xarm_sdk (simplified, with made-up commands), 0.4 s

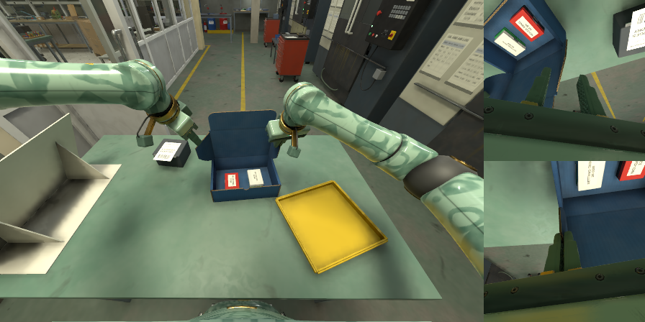R 565 -124 194, 43 6 -90, -20 98 -3, 2. L 533 153 244, 40 -19 -90, 63 77 11, 40. Base. Head 0 46. Camera 138 0 550, 69 0 -72, 0 -100 0
right.set_servo_cartesian([564.6, -123.7, 194.3, -178.2, 25.8, -167.5])
right.set_gripper_position(18)
left.set_servo_cartesian([533.4, 152.5, 244.0, 172.7, 25.1, 137.5])
left.set_gripper_position(309)
base.move(0.0, 0.0, 0.0)
head.move(0.0, 46.0)

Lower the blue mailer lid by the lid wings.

right.set_servo_cartesian([564.8, -123.6, 194.1, -178.1, 25.8, -167.4])
right.set_gripper_position(28)
left.set_servo_cartesian([540.9, 147.7, 226.0, 172.8, 25.0, 137.6])
base.move(0.0, -0.2, 0.0)
head.move(0.1, 46.0)
